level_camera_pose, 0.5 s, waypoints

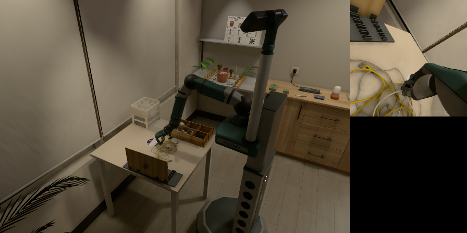R -111 1103 1473, 5 99 15, -97 1 23, 0, tips 14 43 124, 24 48 125, 5 51 126. Base. Camera 1151, 0 51 86, 100 0 0
R472776618505599515403501523000t500500500i500500500m500500500 B500500500

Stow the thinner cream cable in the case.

R474755620528595509405527516000t503519492i498493497m500490495
